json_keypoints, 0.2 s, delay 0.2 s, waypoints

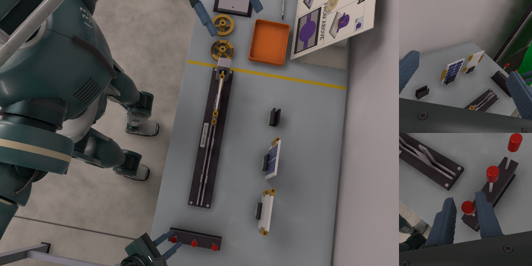R 358 -355 150, 47 50 -73, 71 -70 -1, 25. L 416 148 409, 63 -72 -29, -72 -68 11, 110. Base. Camera 410 -262 1070, -4 21 -98, 98 18 0
{"right": {"points": [301.4, -415.1, 236.7, 342.1, -339.6, 149.8, 374.5, -371.3, 149.3]}, "left": {"points": [339.6, 234.6, 443.9, 368.6, 104.1, 416.6, 462.6, 192.7, 402.2]}, "base": [0.0, 0.0, 0.000]}

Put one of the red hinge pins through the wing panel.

{"right": {"points": [304.1, -412.8, 224.5, 353.9, -346.1, 137.4, 368.5, -360.5, 137.2]}, "left": {"points": [339.9, 234.8, 443.3, 368.9, 104.3, 416.0, 462.9, 192.9, 401.7]}, "base": [-0.5, -0.3, 0.000]}
